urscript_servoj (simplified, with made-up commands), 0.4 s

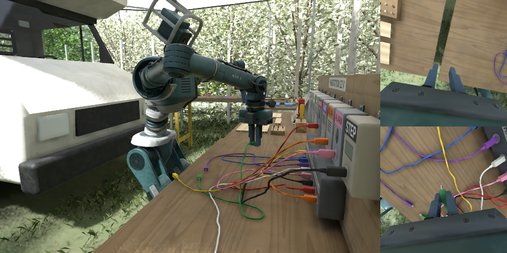R joints 106 50 -115 104 98 -72 -16, 461 -236 135, 2 5 -100, 91 -42 -1, 14. L joints 60 94 -47 130 93 -89 36, 338 373 231, 20 0 -98, -1 -100 0, 28. Torso joints 395. Base. Camera 550 -1180 368, -33 93 -18, 94 34 -2
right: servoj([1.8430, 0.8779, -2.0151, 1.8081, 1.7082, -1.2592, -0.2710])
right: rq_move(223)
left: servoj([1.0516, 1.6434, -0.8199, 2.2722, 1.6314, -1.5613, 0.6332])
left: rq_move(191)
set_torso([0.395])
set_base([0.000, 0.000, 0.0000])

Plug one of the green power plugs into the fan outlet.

right: servoj([1.8326, 0.8612, -2.0078, 1.8013, 1.7118, -1.2446, -0.2175])
right: rq_move(255)
set_base([0.000, 0.000, 0.0001])
